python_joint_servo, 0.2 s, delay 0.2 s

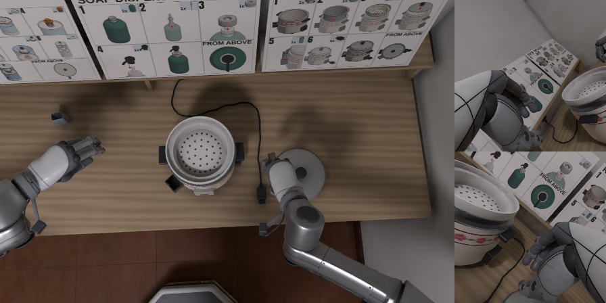R joints 45 79 -66 126 24 -48 75, 620 -303 956, 20 4 -98, 97 17 20, 24, tips 15 31 134, 26 71 135, 7 71 135, -11 43 71. L joints 56 69 -65 117 36 -14 44, 675 134 1073, 38 -42 -82, -52 64 -57, 30, tips 15 -28 134, 25 -74 135, 7 -74 135, -11 -44 71. Torso joints 734. Base. Camera 467 -174 2018, 21 -2 -98, -6 -100 0
right.servo_j([0.788, 1.376, -1.157, 2.191, 0.415, -0.837, 1.303])
right.gripper.move(0.024)
right.move_thumb(0.015, 0.031, 0.134)
right.move_index(0.026, 0.071, 0.135)
right.move_middle(0.007, 0.071, 0.135)
right.move_ring(-0.011, 0.043, 0.071)
left.servo_j([0.985, 1.203, -1.135, 2.040, 0.631, -0.247, 0.768])
left.gripper.move(0.030)
left.move_thumb(0.015, -0.028, 0.134)
left.move_index(0.025, -0.074, 0.135)
left.move_middle(0.007, -0.074, 0.135)
left.move_ring(-0.011, -0.044, 0.071)
torso.move(0.734)
base.move(0.000, 0.000, 0.000)

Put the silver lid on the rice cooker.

right.servo_j([0.817, 1.399, -1.202, 2.028, 0.633, -0.837, 1.241])
right.move_thumb(0.016, 0.031, 0.134)
right.move_ring(-0.011, 0.043, 0.070)
left.servo_j([0.983, 1.201, -1.135, 2.039, 0.629, -0.246, 0.767])
left.move_thumb(0.014, -0.027, 0.134)
left.move_index(0.025, -0.073, 0.135)
left.move_middle(0.006, -0.074, 0.135)
torso.move(0.735)
